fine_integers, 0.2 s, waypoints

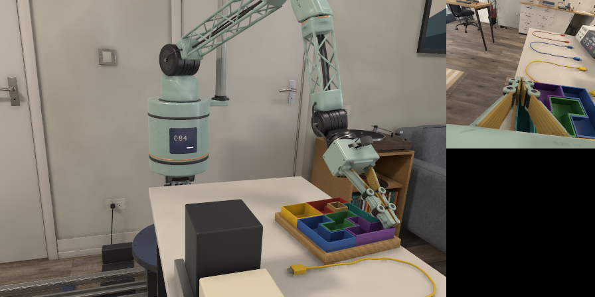R 959 395 65, 81 7 -59, 9 -100 0, 1. Camera 1596 -238 455, -93 27 -26, 27 96 3
95853,39481,6465,-27641,-1258,-14077,150

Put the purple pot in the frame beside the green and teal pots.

95883,39574,5967,-27695,-1147,-14153,1950
